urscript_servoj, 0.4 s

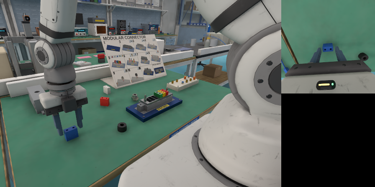R joints -24 36 124 -1 21 24, 453 173 44, 0 0 -100, 0 -100 0, 47. Torso joints 529. Base. Camera 26 275 346, 67 -61 -42, -66 -75 4
servoj([-0.4177, 0.6253, 2.1587, -0.0120, 0.3597, 0.4241])
rq_move(145)
set_torso([0.529])
set_base([0.000, 0.000, 0.0000])

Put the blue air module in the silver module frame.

servoj([-0.4145, 0.6500, 2.1531, 0.0118, 0.3432, 0.3983])
